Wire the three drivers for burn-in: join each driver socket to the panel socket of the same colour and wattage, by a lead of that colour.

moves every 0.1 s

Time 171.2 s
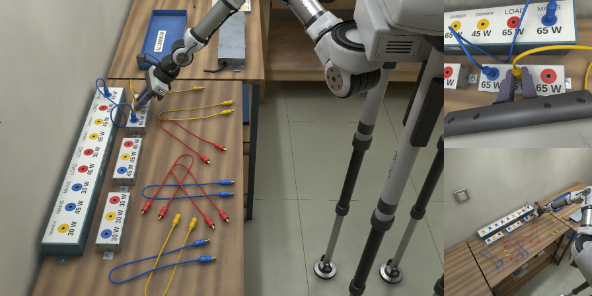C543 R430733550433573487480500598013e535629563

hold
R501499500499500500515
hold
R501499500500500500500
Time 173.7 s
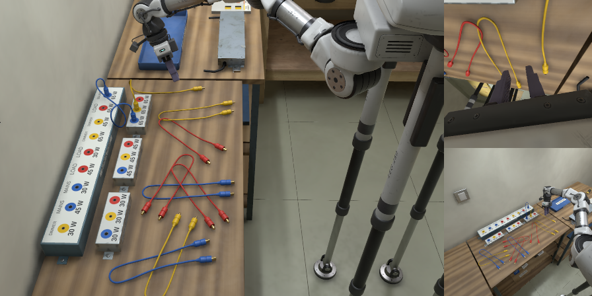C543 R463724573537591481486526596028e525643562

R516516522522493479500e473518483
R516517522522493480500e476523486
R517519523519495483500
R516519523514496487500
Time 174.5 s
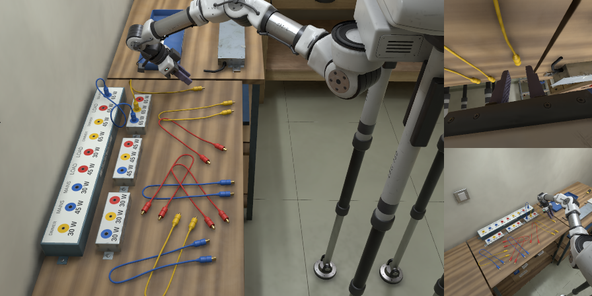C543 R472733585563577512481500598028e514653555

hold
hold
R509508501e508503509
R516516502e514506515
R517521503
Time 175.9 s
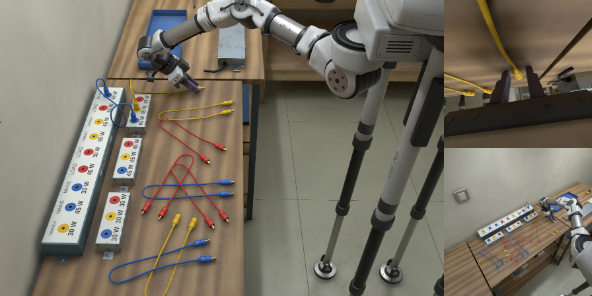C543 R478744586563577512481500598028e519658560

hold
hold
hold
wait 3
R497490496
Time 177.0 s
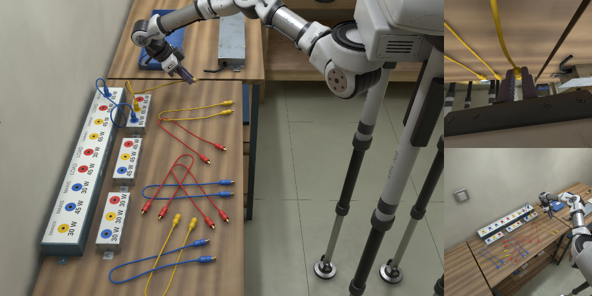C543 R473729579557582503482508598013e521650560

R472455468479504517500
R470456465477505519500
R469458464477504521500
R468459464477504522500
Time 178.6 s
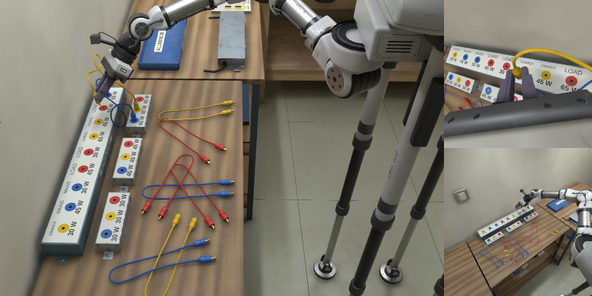C543 R410701519442572462459515590013e529639563

R477548480509504515500e468476464
R486544490507503510500e471480465
R492537495e477493475
R497524498e487501487
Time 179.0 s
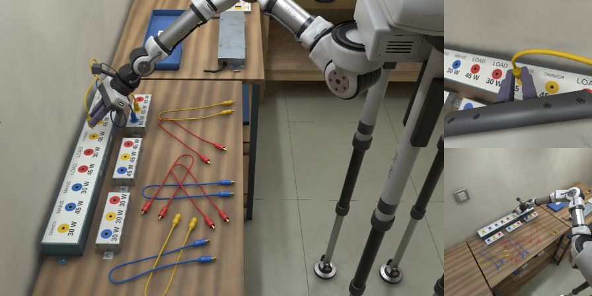C543 R403720513431566471462500592013e518634552

R499510500501500501500
hold
R500499499500500500500
hold
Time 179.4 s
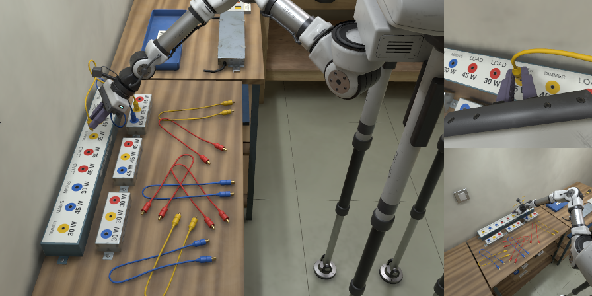C543 R403721513430566471462500592013e517634550

hold
hold
R500506500
R500511500
R500513500
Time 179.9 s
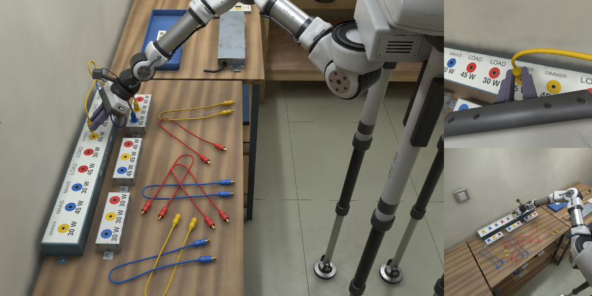C543 R403723513431566471462500592013e516635550

R500510500
R500508500
R500506500
R500505500
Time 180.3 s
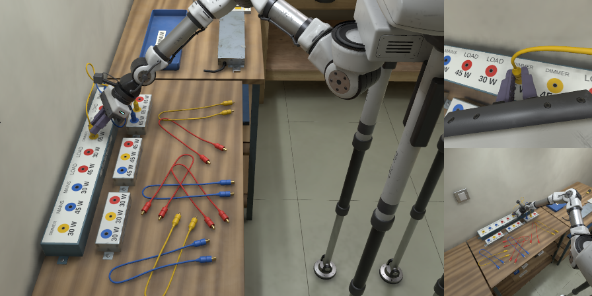C543 R403726513430566471462500592013e515637550

R500506500
hold
hold
hold
R500506500
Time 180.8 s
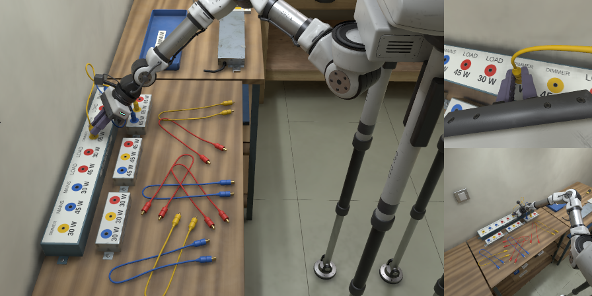C543 R403727513430566471462500592013e515637550

R500509500
R500512500
R500515500
R500517500
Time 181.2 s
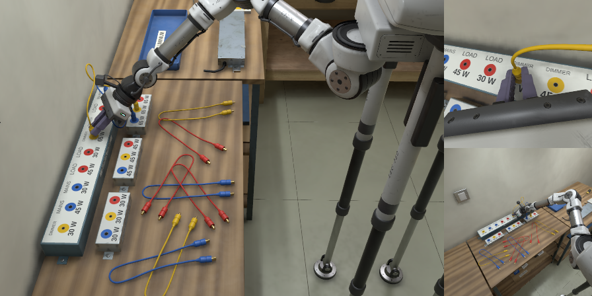C543 R403728513429565471462500592013e515638550

R500518500501500498500
R500519500
R500521500
R500522500
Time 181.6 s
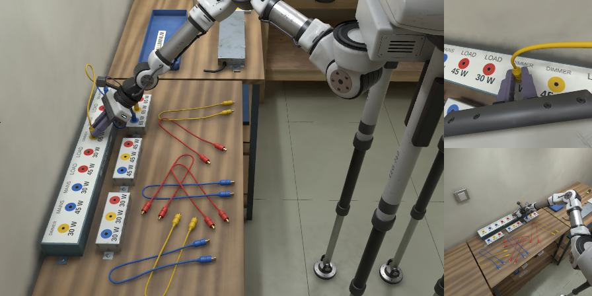C543 R403728513428563471462499592013e514639550

R500521500
R500515500
R500509500
R499504500
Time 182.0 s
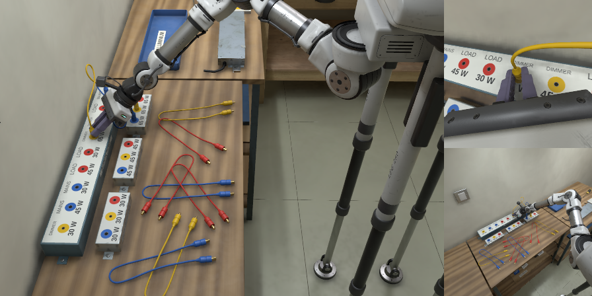C543 R403728513429564471462499592013e515639550

R500500500e498494495
R500499500e498494495
hold
R500499500
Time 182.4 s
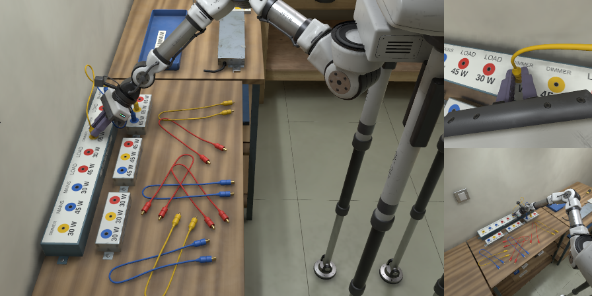C543 R403728513430566472462499592013e514637549

hold
hold
R500499500500500500515
hold
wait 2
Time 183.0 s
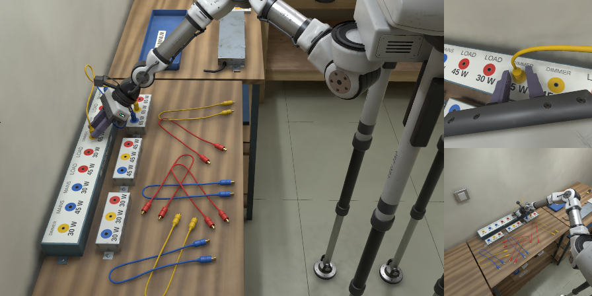C543 R403728513430566472462499592028e514637549

hold
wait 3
R510491504
R521480509
R531468513
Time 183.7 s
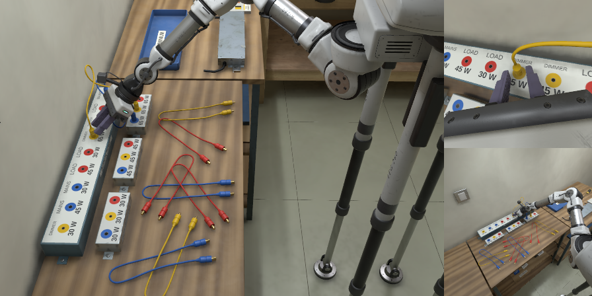C543 R407724515430566472462499592028e518632550

R535465511498501500500
R533466501490507501500
R529472488481513501500
R524484477474516501500e524504520
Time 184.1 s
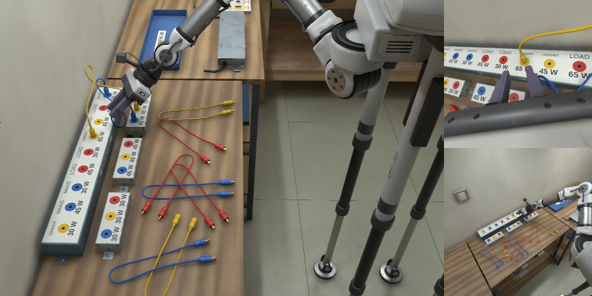C543 R420711515427561470470511595028e531621555

R520496472472516501500e518524528
R517504471472516499500e515541533
R516506471471515497500e514551533
R516507473471514495500
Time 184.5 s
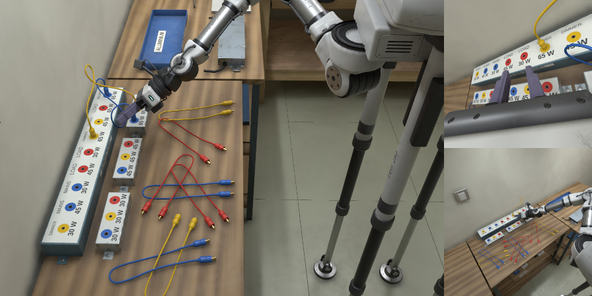C543 R427711505421551466489543590028e538634566

R516507474471513494500
R516507475471511491500
R516508476471510489500e510547514
R515508476472509486500e507544509
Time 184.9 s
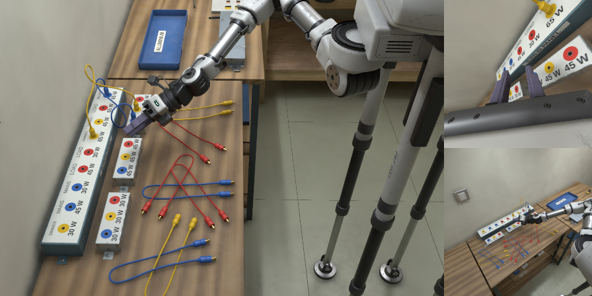C543 R434714494419544460512578561028e542653574

R515508477474509484500e506538506
R515508477475508482500e501527503
R515508478476508480500e500521501
R515508479478508478500
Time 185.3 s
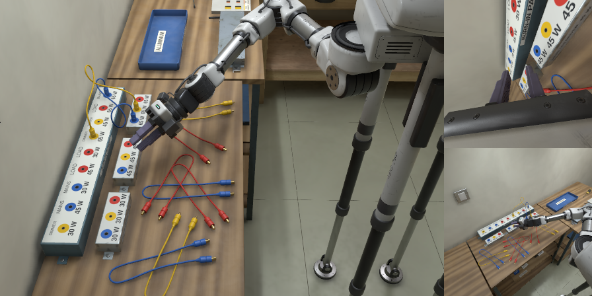C543 R440717485425547454538588528028e543666575

R515508478479507476500e496516498
R515508478480507475500e493507497
R516509479481507474500
R516509479483507474500
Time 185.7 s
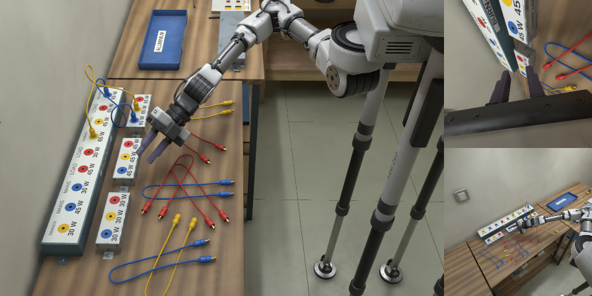C543 R446721476438556446568573498028e540668574

R516509479484507473500
R517510479485507472500
R517511479487507471500
R518512477488507471500
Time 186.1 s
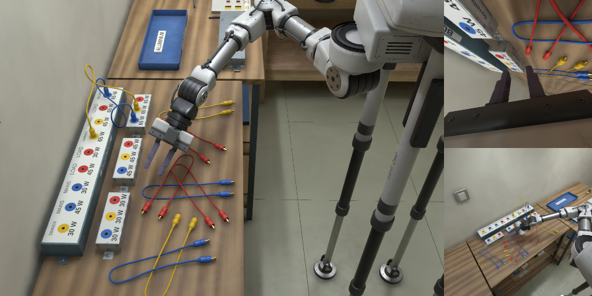C543 R452725468455564438589540477028e534665571

R519514476489507471500
R520519475491506475500
R519520476493504481500e480494487
R512515484496503489500
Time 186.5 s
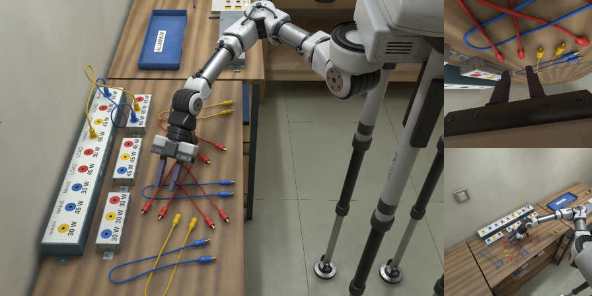C543 R459730459471568432594507467028e528669567

R504505494499501496500
hold
hold
R500500501
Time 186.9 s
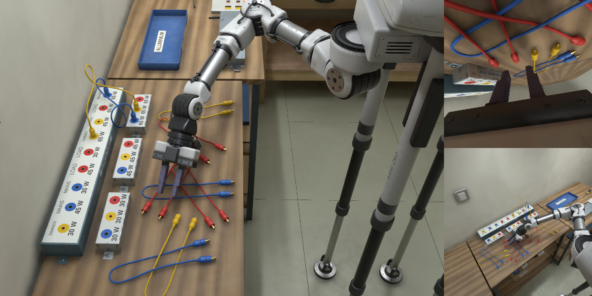C543 R461733456475568431594500466028e526666566

R498505496500501500500
R494513489500503500500
R493519485500503500500
R494520487500502500500
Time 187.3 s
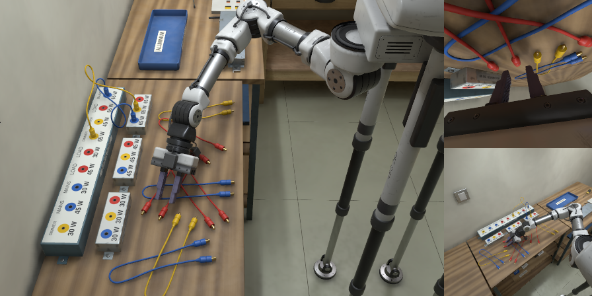C543 R459737452473568432593500463028e522667563

R496519492
R498516495
R499511497
R500506499
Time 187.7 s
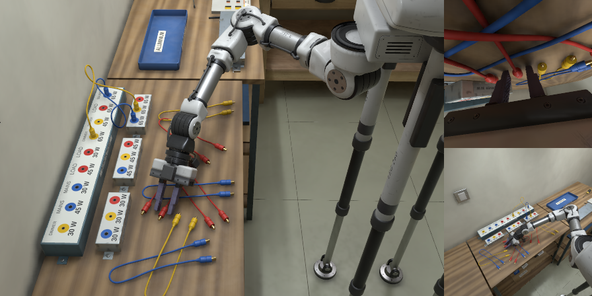C543 R458743450472568432593500462028e519671560

hold
hold
R500503500501500499471
hold
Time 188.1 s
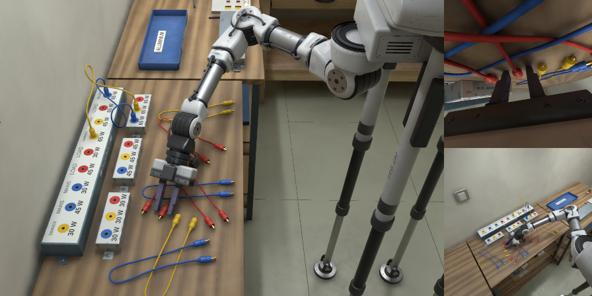C543 R458743450472568432593500462028e519671560

hold
hold
hold
hold
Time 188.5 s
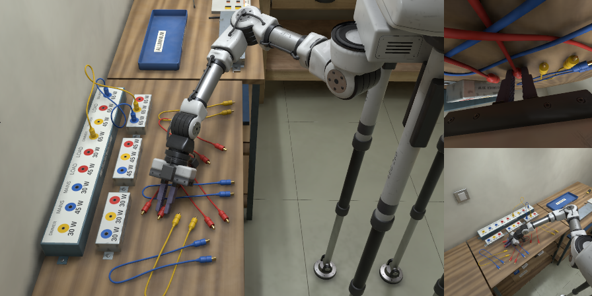C543 R457743450472568432592501462014e519671560

hold
hold
R502491501
R503479504501499500500e504483504
R502466510505498504500
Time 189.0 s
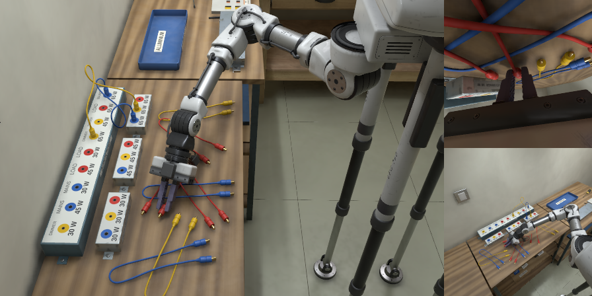C543 R458740451472569433593500462013e520668561

R502460514511495508500
R502457518517492511500e507444499
R502456520522490513500e508437494
R502458518524489514500e507447491
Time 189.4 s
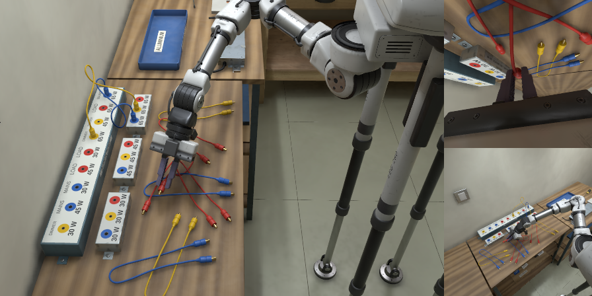C543 R459723457468578446594520474013e523647561

R501459514525488513500e505470495
R500461510525487512500e500489496
R499462508525487510500e494497494
R499463507525486509500e489501491
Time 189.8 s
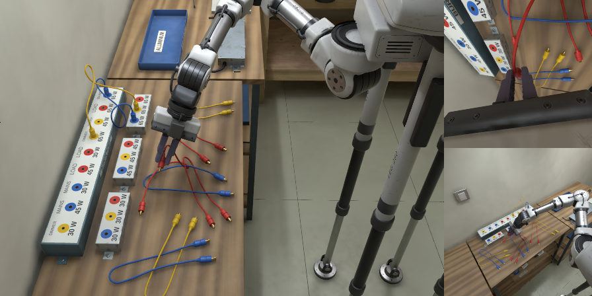C543 R460707462462587469591541501013e523639559

R499463507526486509500e487494486
R499463506526486508500e485492482
R499462505526487507500e483493480
R499462505527487505500e482493478
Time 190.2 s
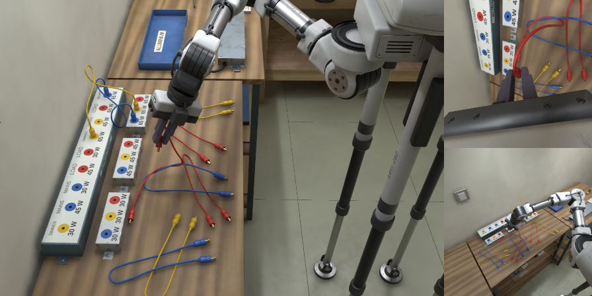C543 R459692464456589493583544534013e518637553

R498462506527487504500e481494476
R499460506527487502500e484488474
R499457506527487501500
R499453505528487501500
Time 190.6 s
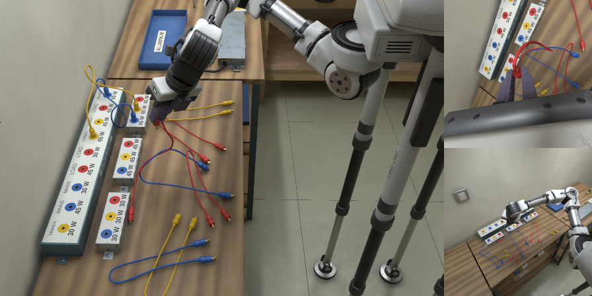C543 R459675467452586517573528563013e512632543

R499451505527488500500
R499452504524490499500
R499458504520492499500e499482480
R500474503512495499500e496495489
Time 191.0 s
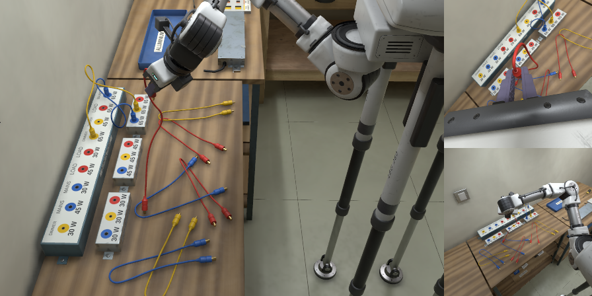C543 R459656468449577538562503578013e513619533

R500491501e497501496
R500499500501500500500e499500499
R500500500
hold
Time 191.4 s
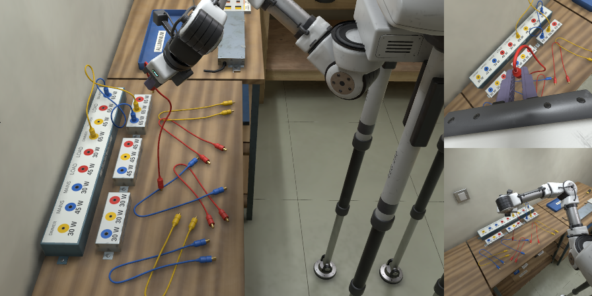C543 R459654469448576540561500579013e512619532

hold
hold
hold
hold
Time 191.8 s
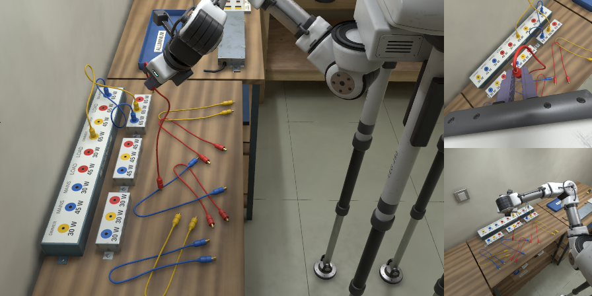C543 R459654469448576540561500579013e512619532

hold
hold
hold
hold
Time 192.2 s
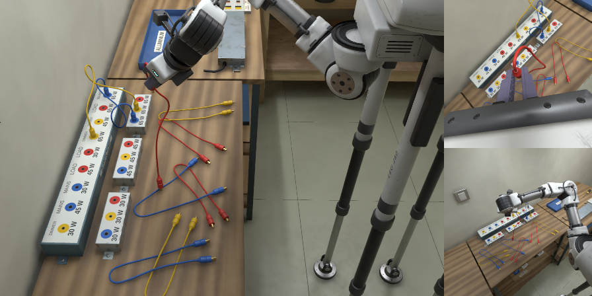C543 R459654469448576540561500579013e512619532

hold
R516494496496496500500
R533487492492492499500
R548482489488488498500
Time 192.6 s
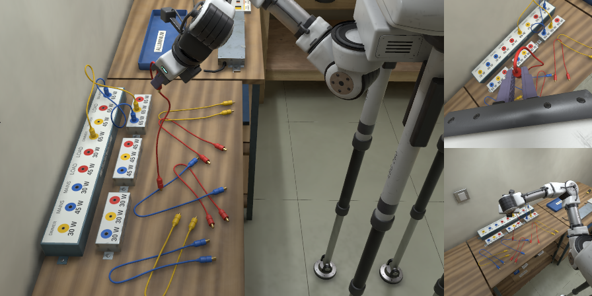C543 R465651467446577533557504582013e513620535

R554484487485486498500e511511525
R554500486483483499500
R548520486483481500500
R526543488484480501500
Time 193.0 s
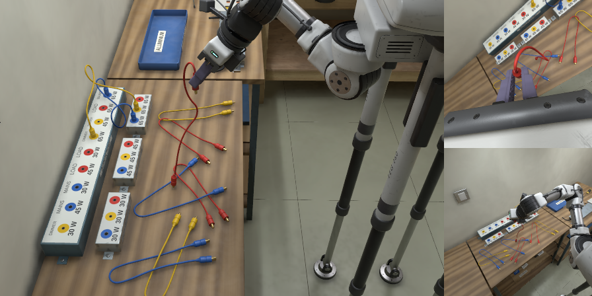C543 R486651461442582503537522590013e516629546

R503557490485480502500
R485563492488480504500e506580534
R476561493491481506500e513577528
R468556494496483507500
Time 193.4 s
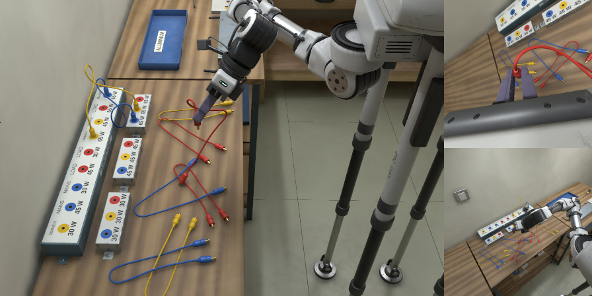C543 R482674458441577474510539592013e518658559

R460551494500484507500
R451544495505486507500e505534504
R445539496508487507500e498517497
R441534497512489507500e488505489
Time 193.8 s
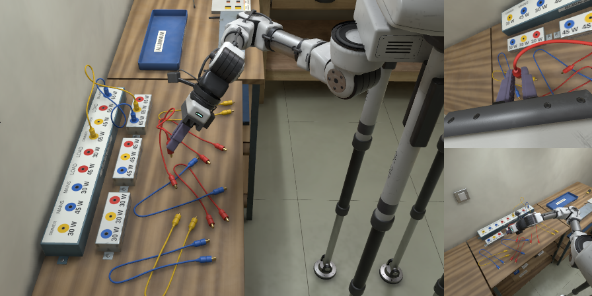C543 R464693456441573465487534593013e520674561

R439532498514491507500e482498484
R440534498516492506500e478494480
R443537499516493505500e477497476
R450541499515494504500e479502476
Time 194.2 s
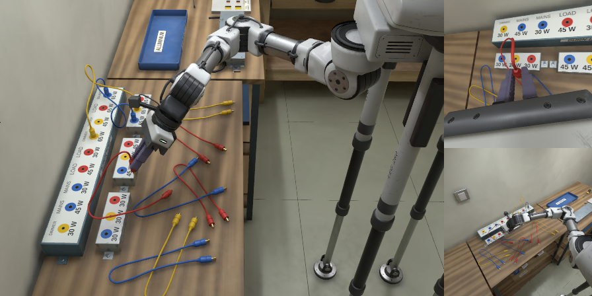C543 R440706455439575473474513596013e512674553

R459544500513496504500e482507477
R471542500509497503500e488511483
R482536500e494512490
R491521501e497508494
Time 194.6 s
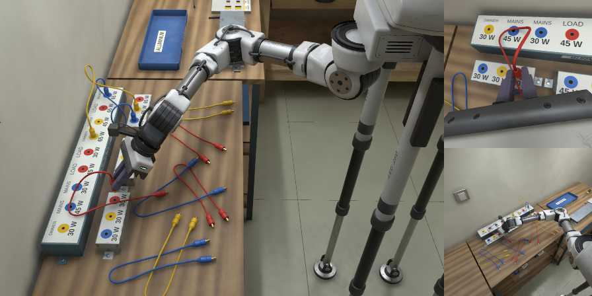C543 R427723455438576479469500595013e507678546

Re499502498
R499500500
R500500500
hold
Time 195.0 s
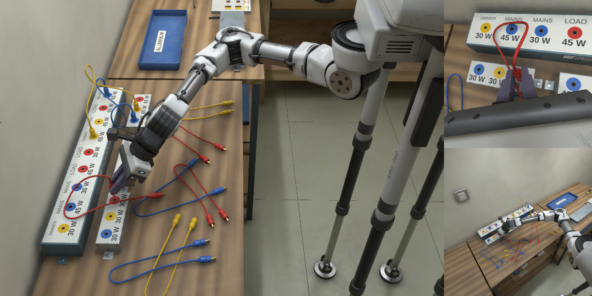C543 R427725455438575480469500595013e507679546

hold
hold
hold
hold
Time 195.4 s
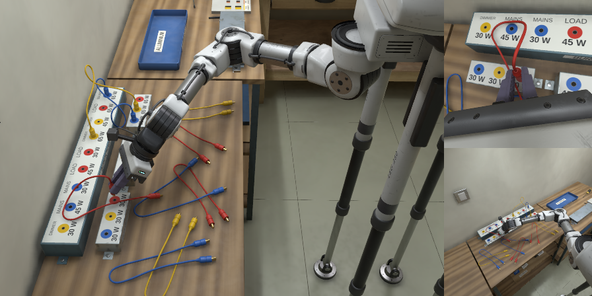C543 R427725455438575480469500595013e507679546

hold
R499505501501500500500
R498510501
R499511500
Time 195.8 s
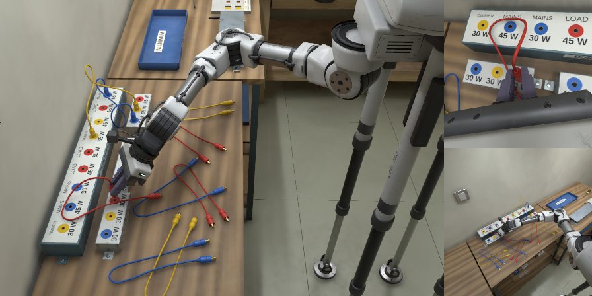C543 R426727455438576480469499595013e507679546

R499508500
R500507500
R500507500
R500506500
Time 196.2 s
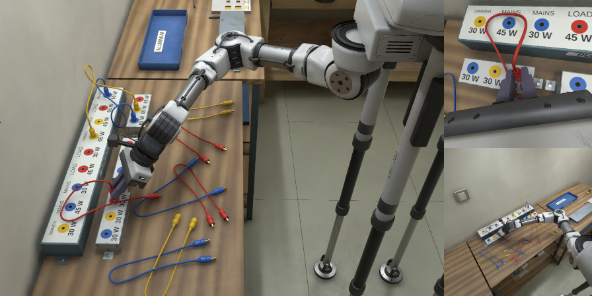C543 R426730455438576480469499595013e507681545

R500505500
hold
R500504500
hold
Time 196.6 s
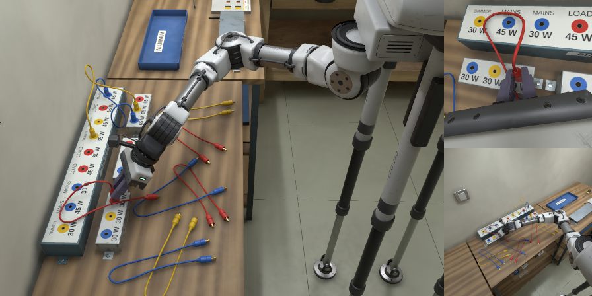C543 R426731455437575480469499595013e507682545

hold
hold
R500507500
R500510500
R500512500
